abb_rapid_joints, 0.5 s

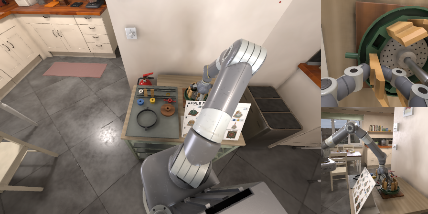R joints 53 48 16 94 -28 42 -16, 525 -396 120, 8 -3 -100, 91 -40 8, 9, tips 0 -17 175, 30 95 176, 0 15 178, -30 95 176. Torso joints 829. Base. Camera 8 132 908, 55 -20 -81, -34 -94 0
MoveAbsJ [52.8,47.5,15.9,94.0,-28.0,42.1,-15.9], vmax, fine, tool0;
g_MoveTo 9.5;
Set_thumb [0.0,-17.4,175.3];
Set_index [30.3,94.5,176.4];
Set_middle [0.0,15.4,177.7];
Set_ring [-30.3,95.3,176.3];
Set_torso [828.7];
Set_base [0.0,0.0,0.0];

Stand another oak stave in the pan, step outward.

MoveAbsJ [53.5,48.5,16.9,93.9,-29.6,41.4,-14.5], vmax, fine, tool0;
g_MoveTo 0.0;
Set_thumb [0.0,0.8,167.8];
Set_index [30.3,95.0,176.0];
Set_middle [0.0,-13.6,163.7];
Set_ring [-30.3,95.0,176.5];
Set_torso [827.9];
